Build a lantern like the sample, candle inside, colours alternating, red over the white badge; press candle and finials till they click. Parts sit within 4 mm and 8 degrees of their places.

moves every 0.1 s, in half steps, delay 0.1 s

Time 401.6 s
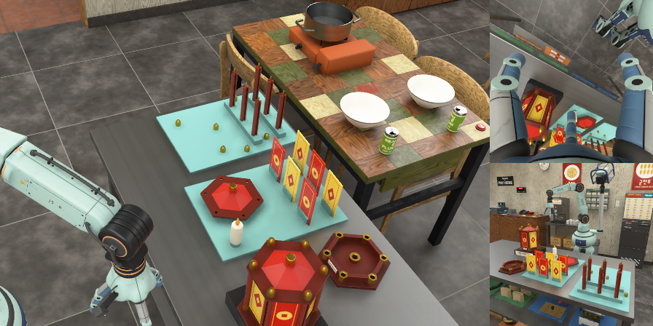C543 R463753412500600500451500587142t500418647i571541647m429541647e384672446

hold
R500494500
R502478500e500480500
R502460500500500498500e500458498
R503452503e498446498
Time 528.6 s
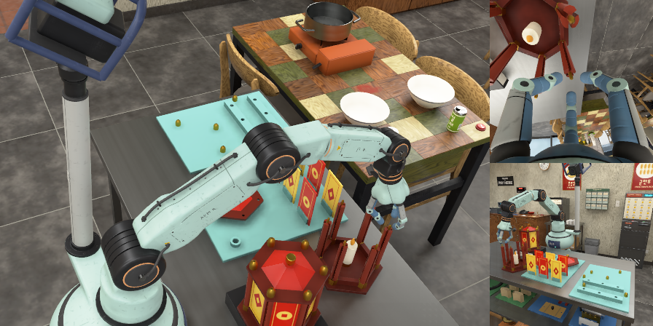C543 R622776505524597489597476493033t500476646i521512646m479512646e529696477

R458458540503492507500
R440490556502484509500
R430510566504478511500
R427520570503474513500
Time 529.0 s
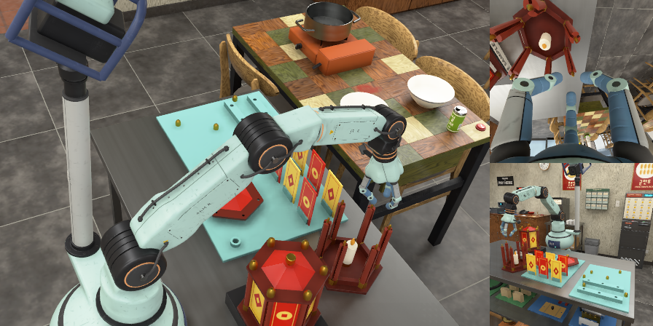C543 R611766515519598493598481502033t500476646i521512646m478512646e522689480

R425526571503472513500
R427526572501472513500
R427526572501472513500
R427534570501474513500
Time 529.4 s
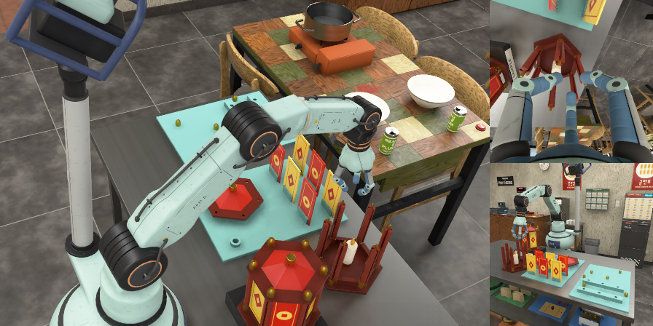C543 R596771529512599497597488520033t500476646i521512646m478512646e518688484

R432542565502476511500
R437552562502480511500
R443556553500486510500
R461550536500490508500
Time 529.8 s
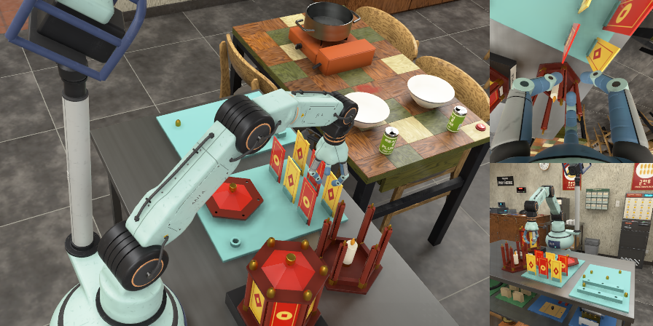C543 R581780544504600499593496537033t500476646i521512646m478512646e515690491

R479538520
R490522508
R497508503
hold
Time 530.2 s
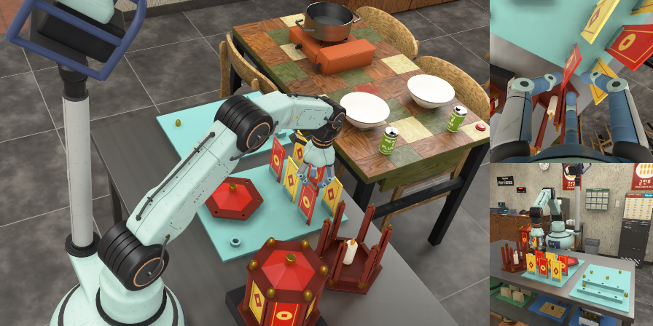C543 R575789549501600499591500541033t500476646i521512646m478512646e515693495

hold
R500510498t500504500i496498500m504498500
R500520500
R502528500t500504500i496498500m504498500
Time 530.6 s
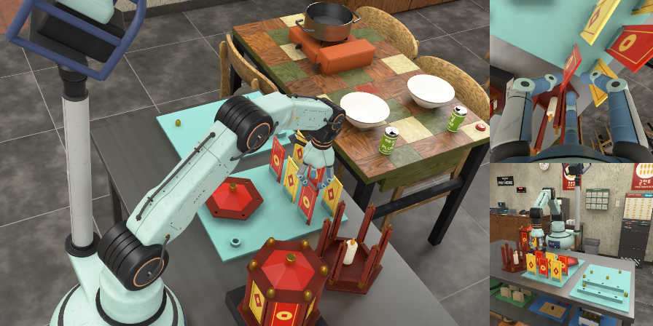C543 R575790549501600499591499541029t500478646i520511647m480511646e515693495

R502530500t500504500i496498500m504498500
R500526500t500504500i496498500m504498500
R500516500t500504500i496498500m504498500
R500508500t500504500i496497500m504498500
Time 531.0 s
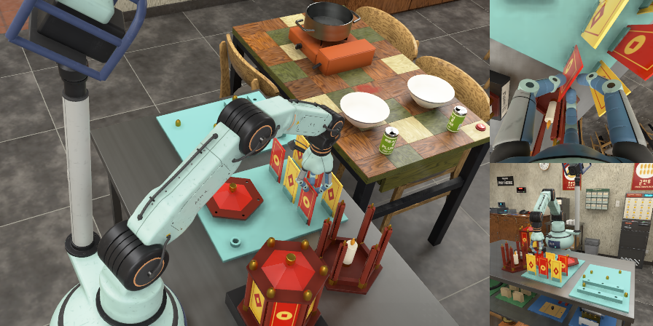C543 R575796549501600499591500541019t500483646i515509647m484509646e516696496

Rt500504500i496497500m504498500
Rt500504500i496497500m504498500
Rt500504500i495498500m504498500
Rt500504500i495498500m504498500
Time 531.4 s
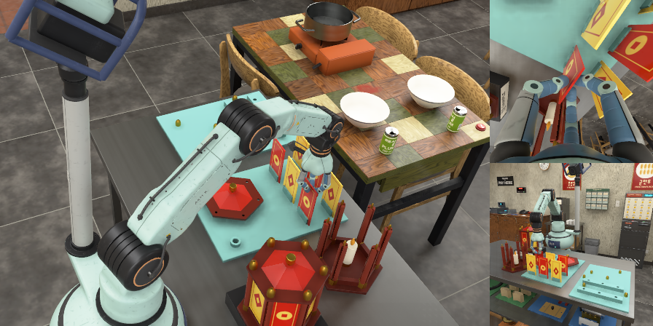C543 R575797549501600499591499541009t500487646i511506647m489507647e516696496

Ri495497500m504497500
Rt500499500i499499500m505497500
Rm505496499
Rt500505498i495496497m504497497
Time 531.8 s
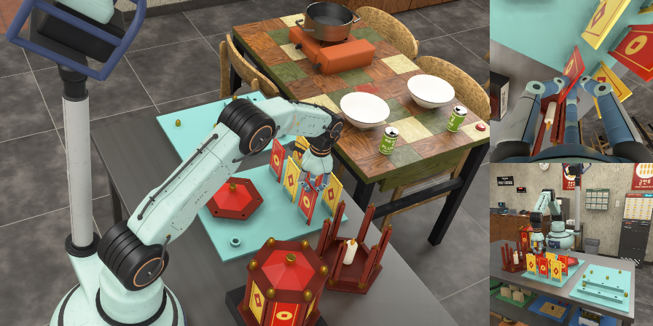C543 R575797549501600499591499541004t500488647i508505648m492505648e516696496

Rt500511495i487492492m510493492
R500498500t500516492i481489487m516490487
R500480500t500516491i481488486m518489486
R500458500i482489487m517489487
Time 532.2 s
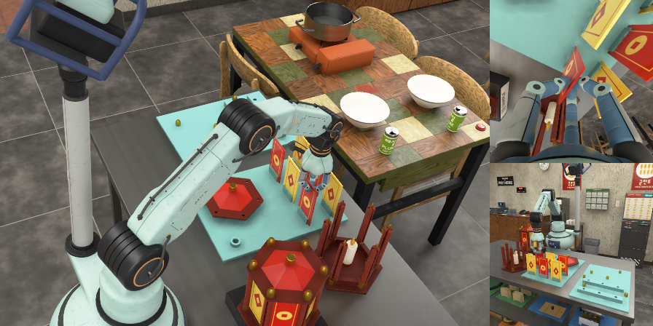C543 R575796549501600499591500541000t500490646i506504646m494504646e516696496

R502430498500498500500i482489487m517490488
R507410497500496500500
R522400493500486500500
R538406486500476502500
